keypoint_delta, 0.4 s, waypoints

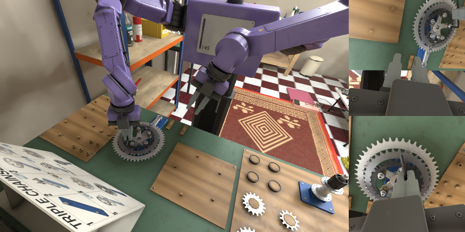R -130 442 388, 0 100 0, -100 0 -9, 4. L 91 322 420, -34 94 -1, -87 -32 38, 22. Base. Camera 546, 5 65 75, 100 -8 0

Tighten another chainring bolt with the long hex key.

R501503509494500506505500496 L500500500500501500500501500 B500500500
